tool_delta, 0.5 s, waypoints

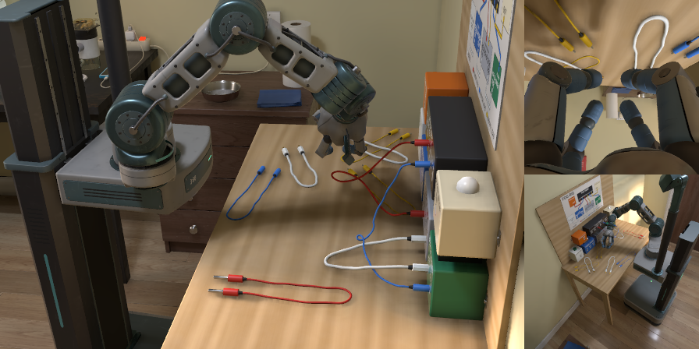R 144 650 1388, -3 72 69, -73 -49 48, 38, tips 0 -29 158, 28 0 157, 0 29 158, -29 0 158. Base. Camera 1551, -2 47 88, 100 5 0

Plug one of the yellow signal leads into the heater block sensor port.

R473453556493508489500t500500500i500500500m500500500 B500500500
